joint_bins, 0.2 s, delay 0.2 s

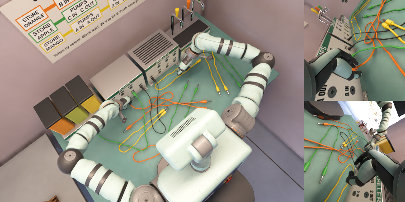R joints 43 86 -28 107 144 -83 -42, 445 -303 148, 12 1 -99, 1 100 1, 13, tips 15 22 91, 14 57 92, 5 37 62. L joints 103 50 -103 99 101 -29 3, 530 37 72, 12 3 -99, -32 95 -1, 20, tips 13 -23 105, 18 -55 105, 3 -56 105. Torso joints 213. Base. Camera 54 115 1104, 36 -17 -92, -64 -76 -10

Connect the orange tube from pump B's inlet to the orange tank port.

128 128 128 128 128 128 128 41 128 128 128 128 128 128 128 128 128 122 133 135 145 87 101 202 64 128 128 128 128 128 128 128 128 128 128 128 128 128
